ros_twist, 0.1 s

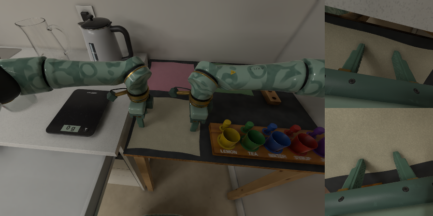R 457 -117 894, 1 -1 -100, 100 -9 1, 55. L 474 77 895, 0 0 -100, 100 -9 0, 55. Base. Head 0 50. Camera 157 0 1334, 64 0 -77, 0 -100 0

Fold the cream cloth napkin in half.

right_twist: {linear: {x: 0.007, y: 0.000, z: -0.008}, angular: {x: 0.00, y: 0.00, z: 0.00}}
right_gripper: {position: 0.055}
left_twist: {linear: {x: -0.005, y: 0.000, z: -0.012}, angular: {x: 0.00, y: 0.00, z: 0.00}}
left_gripper: {position: 0.055}
cmd_vel: {linear: {x: 0.000, y: 0.000}, angular: {z: 0.00}}
head: {pan: 0.00, tilt: 0.00}
